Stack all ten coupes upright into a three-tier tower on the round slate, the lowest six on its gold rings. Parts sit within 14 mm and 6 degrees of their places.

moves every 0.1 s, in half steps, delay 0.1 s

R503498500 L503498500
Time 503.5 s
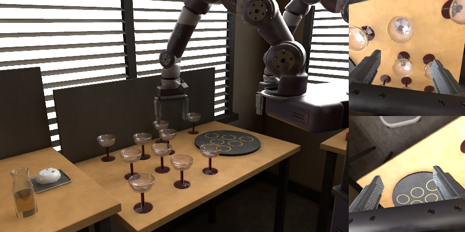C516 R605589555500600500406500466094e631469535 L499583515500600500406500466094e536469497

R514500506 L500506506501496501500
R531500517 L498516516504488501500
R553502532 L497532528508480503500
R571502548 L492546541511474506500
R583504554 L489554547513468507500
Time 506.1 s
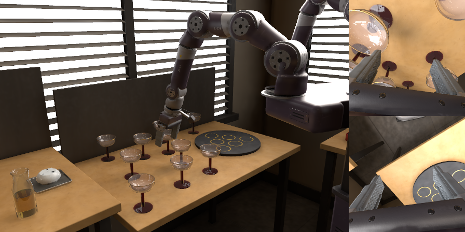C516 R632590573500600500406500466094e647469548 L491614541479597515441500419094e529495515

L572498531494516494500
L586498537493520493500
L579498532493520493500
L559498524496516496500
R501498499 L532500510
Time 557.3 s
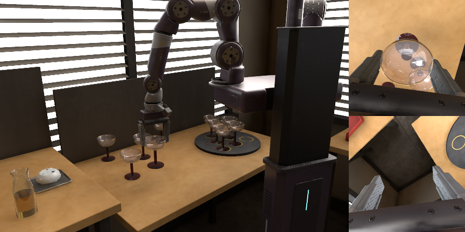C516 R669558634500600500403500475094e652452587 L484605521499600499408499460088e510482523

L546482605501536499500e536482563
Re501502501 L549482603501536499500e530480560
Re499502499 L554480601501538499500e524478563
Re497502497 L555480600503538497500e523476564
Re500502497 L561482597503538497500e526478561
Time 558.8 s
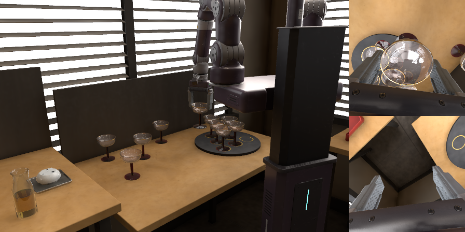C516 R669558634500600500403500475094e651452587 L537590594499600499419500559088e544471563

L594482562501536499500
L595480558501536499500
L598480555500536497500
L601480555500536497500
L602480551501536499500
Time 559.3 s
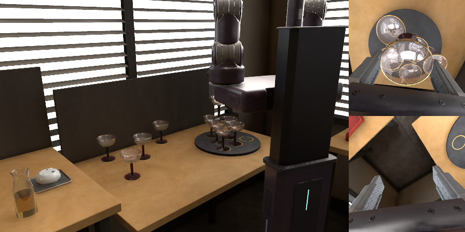C516 R669558634500600500403500475094e651452587 L562585611499600499443500582088e558472569

L603480545503534497500
L603484543501534496500
L601502538500534497500
L598524535501532499500
L583556528501526499500
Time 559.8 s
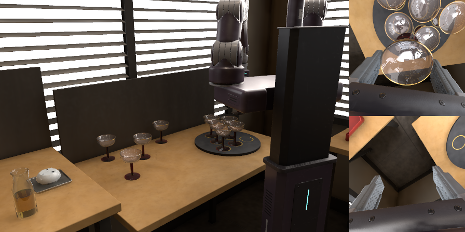C516 R670558634500600500403500475094e651452587 L589585622499600500471500596088e572479576

L559582518501518499500
L534602509501510499500
L513606502
L503588497
L500564497
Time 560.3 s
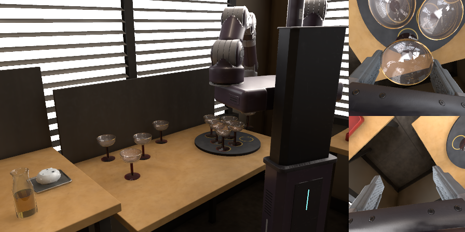C516 R669558634500600500403500475094e651452586 L598609625500600499479500598088e580498585

L500534497
hold
L499500496
hold
hold
hold
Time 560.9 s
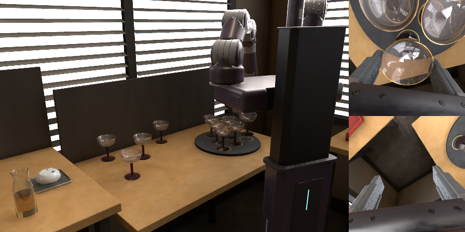C516 R670558634500600500403500475094e651452587 L598614625500600500479500598088e580502586

hold
L497498497
hold
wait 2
L500518497
L501540499
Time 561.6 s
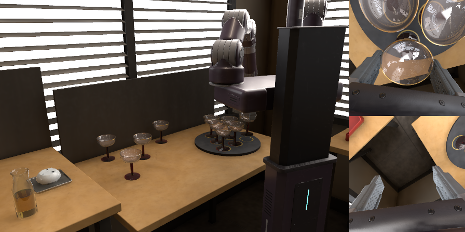C516 R670558634500600500403500475094e651452587 L598616625500600500479500598088e581503586

L501538499
L500524497501502499510
L500510497
L499502496500500500500
hold
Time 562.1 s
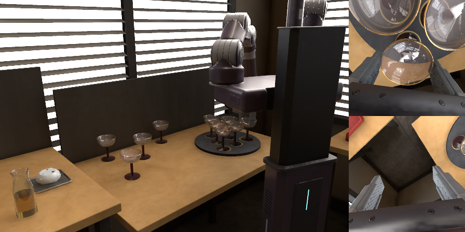C516 R669558634500600500403500475094e651452587 L598622625500600500480500598088e581508587

hold
hold
L499498499
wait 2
L499468499
L497442497
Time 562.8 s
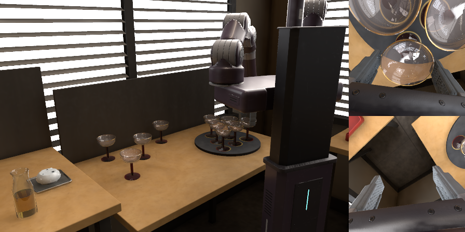C516 R670558634500600500403500475094e651452587 L598622625500600500480500598094e581507587

L486440491500496500500
L469452485500488500500
L437466475500478500500e463458482
L409478463500468500500e447462479
L396488459500462500500
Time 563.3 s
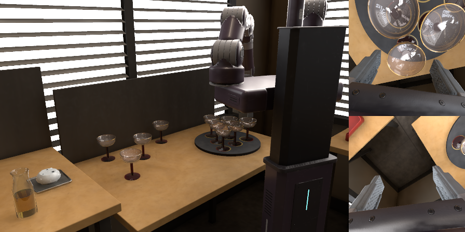C516 R670558634500600500403500475094e651452587 L589609621500600500468500595094e573494582

L392496457499462501500
L392500457499462501500
L392502457499462501500
L392502457500462503500
L390502456500460503500
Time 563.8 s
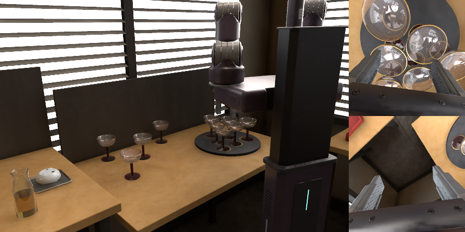C516 R670558634500600500403500475094e651452587 L560609610501600500437500578094e556488579

L393502456500460500500
L392502457500462500500
L390502456500462503500
L390502456500462503500
L392502457499462501500
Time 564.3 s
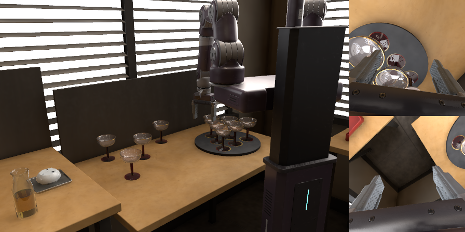C516 R669558634500600500403500475094e651452587 L532609599501600501414500551094e536486574

L393502459499462501500
L392504457500460503500
L392504457500460503500
L389504457500462503500
L390504456499462501500
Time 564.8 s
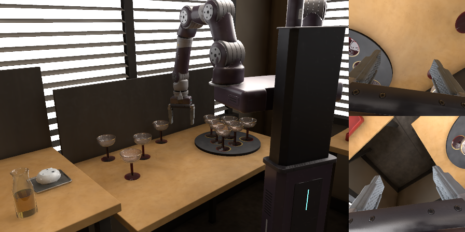C516 R669558634500600500403500475094e651452587 L503610588501600501401501517094e517488567

L392506457499462501500
L390508459499462504500
L390510459499462504500
L396512459499464501500
L416510465499470501500
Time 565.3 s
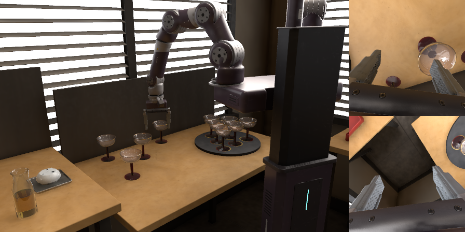C516 R669558634500600500403500475094e651452587 L475613577501600500402501482094e500494558

L438506474500478503500
L466502485500488503500
L489500494
hold
hold
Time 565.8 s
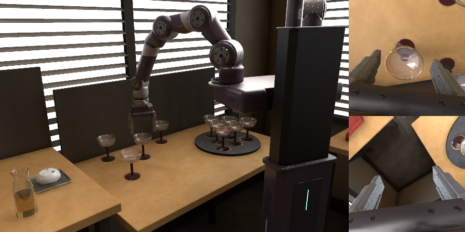C516 R669558634500600500403500475094e651452587 L464614572500600500405500469094e496497555

hold
hold
L503498500
hold
hold
hold
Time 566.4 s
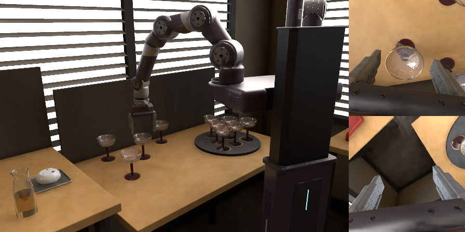C516 R669558634500600500403500475094e651452587 L464614572500600500405500469094e496497556

L501528499500498500500
L503556500
L498554513
L491534525
L491516531
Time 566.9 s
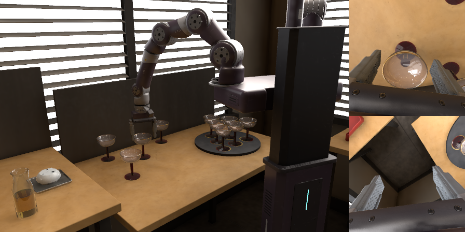C516 R669558634500600500403500475094e651452587 L463624575500600500405500468094e494507559

L494506528
L497500517
hold
hold
L500500497500500500481
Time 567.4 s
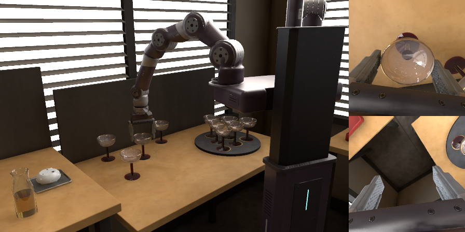C516 R669558634500600500403500475094e651452587 L462626580500600500405500468094e494509561

hold
L501498499
hold
L501494499
L506476500
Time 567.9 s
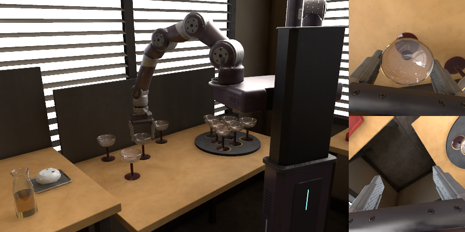C516 R669558634500600500403500475094e651452587 L462625579500600500405500468089e494509561

L514452503500502500500
L535432510500506500500
L561422519500510500500e551430504
L583430525500512500500
L594442528500512500500
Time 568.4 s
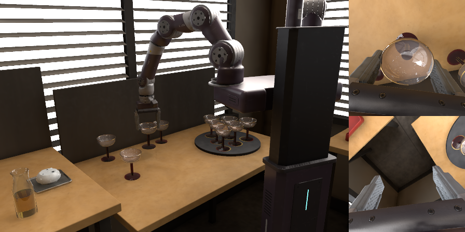C516 R669558634500600500403500475094e651452587 L473609584499600500403499474089e504493562

L599454533500514497500
L600458534500516497500
L601462533500516497500
L601462533500514497500
L603462531500514497500
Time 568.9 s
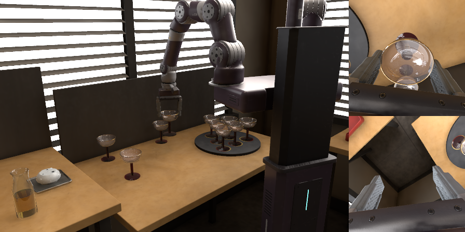C516 R669558634500600500403500475094e651452587 L500599593499600500401499487089e522481565

L603462531501514499500
L601462533501516499500
L601462533499516499500
L601466533499514499500
L601468536500514497500
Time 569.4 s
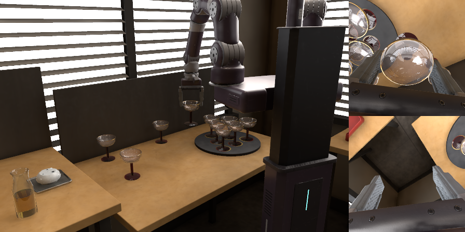C516 R669558634500600500403500475094e651452587 L526589603498600500400498500089e539473567

L604474536500516497500
L606480534501516499500
L606486534501516499500
L606490534500516497500
L606496534500516497500
